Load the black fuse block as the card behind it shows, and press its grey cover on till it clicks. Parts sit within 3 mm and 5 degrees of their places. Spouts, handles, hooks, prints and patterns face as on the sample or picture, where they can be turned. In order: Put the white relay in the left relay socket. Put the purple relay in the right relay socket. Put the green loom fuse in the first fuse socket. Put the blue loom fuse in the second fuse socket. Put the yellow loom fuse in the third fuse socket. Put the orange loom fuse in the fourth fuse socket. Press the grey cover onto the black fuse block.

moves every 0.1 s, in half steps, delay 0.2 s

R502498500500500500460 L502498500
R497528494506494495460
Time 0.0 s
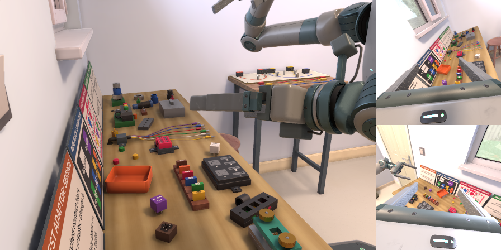C520 R530495495439537430427508568128e571526606 L511538386435520573575531558128e629562317

R490572483513486491460
R483614471523480486460
R479634466527476483468 L502498502
R479642466531476483500
R479644466531474483500
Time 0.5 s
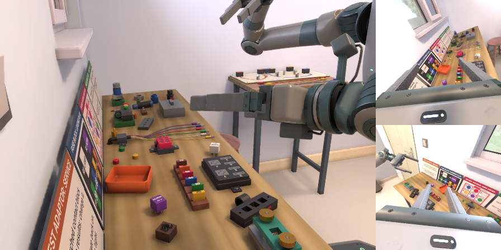C520 R527510491448547429421506561046e570532604 L511538386435521573575531558128e629562317

R479644468531474483500
R479644468531474485500
R479644470533476487500
R479642470533476489500
R477642470533476489500
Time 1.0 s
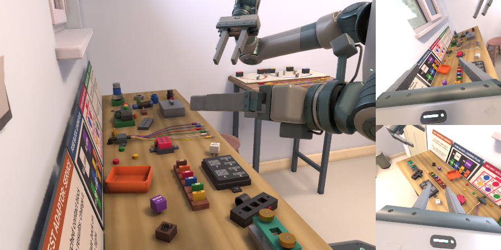C520 R523536485466565432413504548046e567540598 L511538386435521573575531558128e629562317

R477642470533476489500
R477642472533478491500
R478642476533478493500
R482642480528482495500
R489642487518488498500
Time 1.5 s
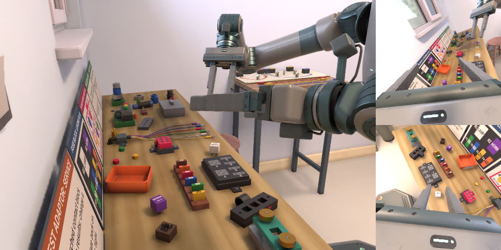C520 R518566478482581445406502534046e560548586 L511538386435521573575531558128e629562317

R495614494510494499500
R500570500
hold
hold
R502500500
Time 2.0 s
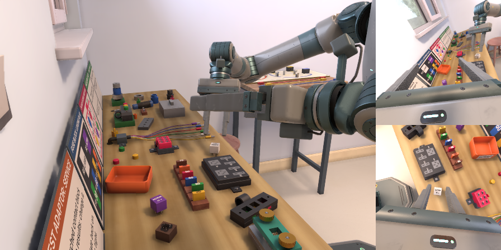C520 R515589476487587453404500527046e560557580 L511538386435521573575531558128e629562317

hold
hold
hold
R502496502
hold
R502496502
R502496502
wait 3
R502514500
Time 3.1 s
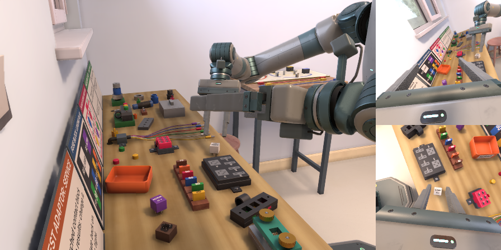C520 R516589476487587453404500527046e560557580 L511538386435520573575531558128e629562317

R502528500
R502542500500498500500
R500546500
R500544502
R502538502
R502526502
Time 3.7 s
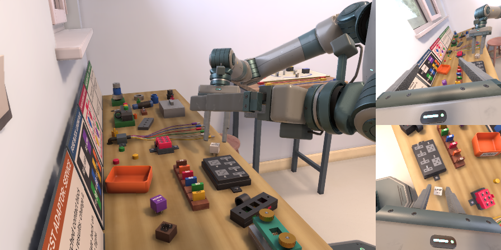C520 R516595476487587453404500526046e562560580 L511538386435520573575531558128e629562317

hold
hold
R502498500500500500460
R502498500500500500460
R502498502500500500460
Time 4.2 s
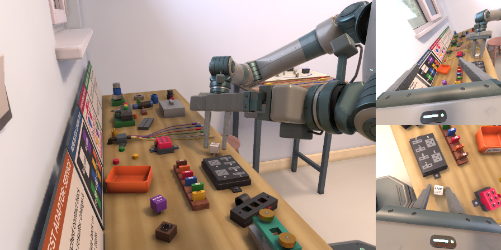C520 R515600476487587453403500526046e564562580 L511538386435520573575531558128e629562317

R502498502500500500490
R502490502500500500490
R502454502500500500490
R500416498500502500500
R500402482500514502500
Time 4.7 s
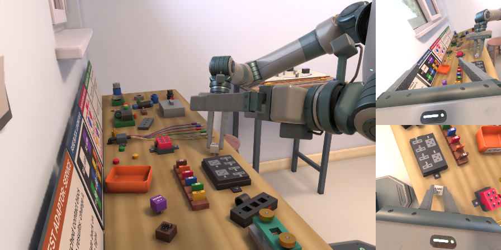C520 R516600476488587453403500526027e563562580 L511538386435520573575531558128e629562317

R501414462500526500500
R501444444500538500500
R500468436500546500500
R502488432500550500500
R500494430500552502500
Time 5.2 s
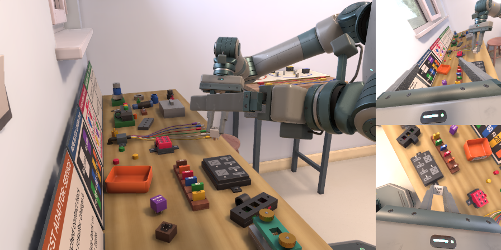C520 R515584470481588456408500540027e557557575 L511538386435520573575531558128e629562317

R502496430500552502500
R502496430500552500500
R502496432500552500500
R502496432498552500500e468494396
R502496432498552502500e463472401
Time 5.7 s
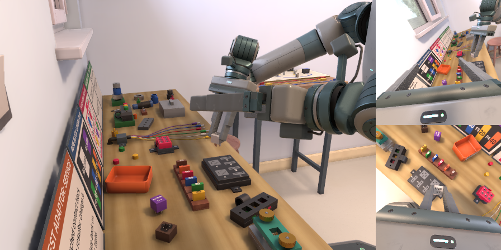C520 R515583455466588466428500570027e550560556 L511538386435520573575531558128e629562317

R502496434500552502500e457450408
R504496433500552500500e459442401
R504502435500550500500e463438405
R505526447498542500500e473448426
R503550464498530500500e482458453
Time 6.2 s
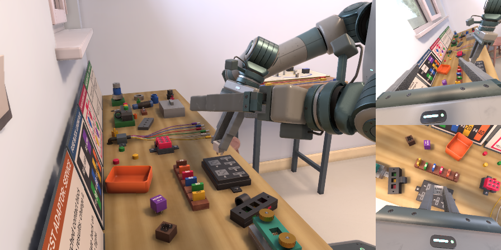C520 R515583441456588480458500591027e543555536 L511538386435520573575531558128e629562317

R502548482e490474479
R501528494500508500500
hold
hold
hold
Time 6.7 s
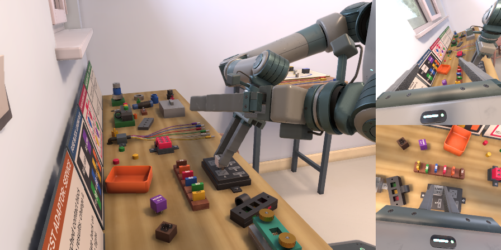C520 R515591435453587488475500597027e539547526 L511538386435520573575531558128e629561317

hold
R502506502498500500500
R502514502
R502522502
R502524502
R502518502
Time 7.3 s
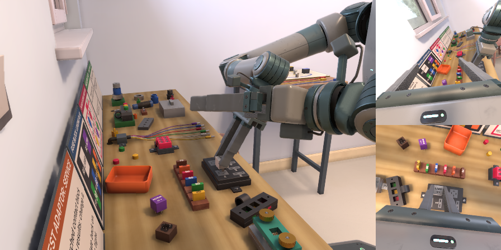C520 R516592434453587488475500597027e539548526 L511538386435520573575531558128e629561317

hold
hold
hold
R502512502
R502520502
R502526502
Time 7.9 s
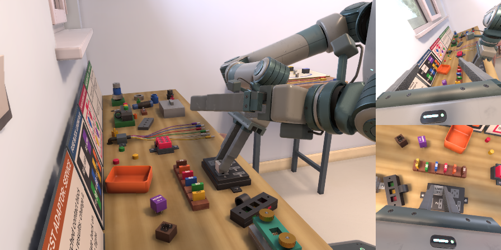C520 R516594434452587488475500597027e540549526 L511538386435520573575531558128e629562317

R502532502
hold
R502526502500498496500
hold
hold
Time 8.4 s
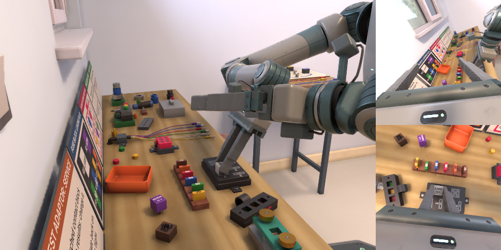C520 R516596434452587487475500597027e540550526 L511538386435520573575531558128e629562317

hold
R502510502
R502498502
R502494502
hold
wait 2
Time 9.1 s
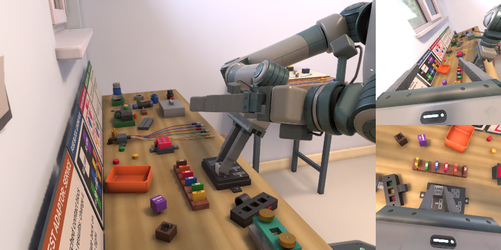C520 R516596434453587487474500597027e540550527 L511539386435520573575530558128e629562317

hold
hold
R502494502500500500519
hold
hold
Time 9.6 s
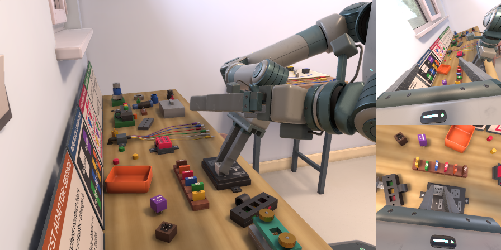C520 R515595434453587487474500597046e540550527 L511538386435520573575531558128e629561317

R502500502
R501478508 L495506507498498496460
R498438518e485460511 L481520512493496489460
R488416547498500500526e480436540 L472532519488494483460
R478424586 L464542521486492479460
R469452619 L462544524486492477468
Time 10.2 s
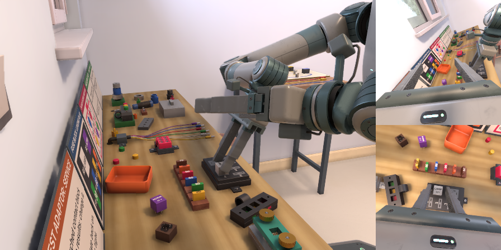C520 R516592435453588487474500597046e539548527 L510539386435522573576530558088e628561317

R466474638500500500500 L462544524484492475500
R465488644 L462544524484494475500
R465494646 L462544522484494475500
R465498646 L464544519486494475500
R463498646500502502500e551482638 L464544521486494475500
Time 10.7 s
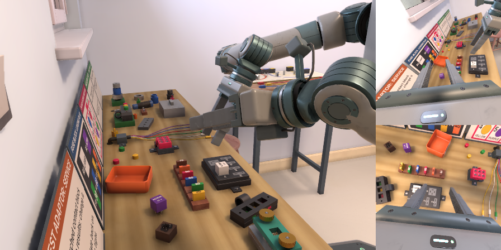C520 R509582457453587487474501597072e539540549 L502549391437540567577523559046e617557319

R463498648e559480635 L464544521484494475500
R463500648e564478629 L464542523484494477500
R463500648e569478622 L464542521484494477500
R463500646e573478614 L464542521484494475500
R463500646e576476605 L464544521484496475500
